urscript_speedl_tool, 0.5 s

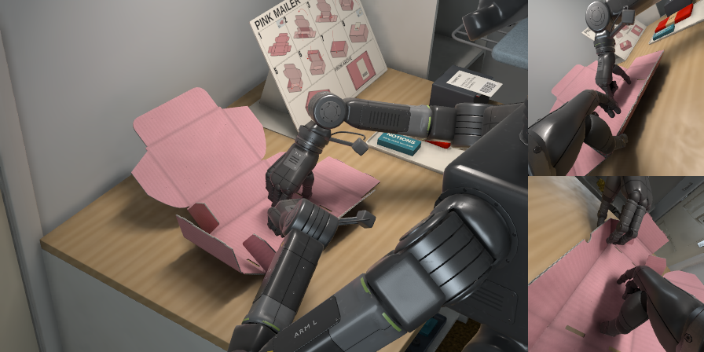R 58 1028 1276, -6 100 5, -66 0 -75, 56, tips 15 -2 124, 15 96 125, 6 43 74, -10 40 66, -21 39 59. L 65 987 1134, -4 97 24, 18 24 -95, 41, tips 15 -19 124, 24 -75 125, 6 -75 125, -10 -40 66, -21 -39 60. Base. Camera 1044, 0 59 81, 100 0 0

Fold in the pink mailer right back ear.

speedl(in_tool([-0.001, 0.000, 0.001, 0.00, 0.00, 0.00]), a=5) # right
rq_move(111) # right
set_thumb([0.003, -0.001, 0.001]) # right
set_index([0.000, 0.000, 0.000]) # right
set_middle([0.000, 0.000, 0.000]) # right
set_ring([0.000, 0.000, 0.000]) # right
set_little([0.000, 0.000, 0.000]) # right
speedl(in_tool([-0.025, -0.036, 0.003, -0.26, -0.01, 0.00]), a=5) # left
rq_move(144) # left
set_thumb([0.000, 0.000, 0.000]) # left
set_index([0.000, 0.000, 0.000]) # left
set_middle([0.000, 0.000, 0.000]) # left
set_ring([0.000, 0.000, 0.000]) # left
set_little([0.000, 0.000, 0.000]) # left
set_base([0.000, 0.000, 0.000])
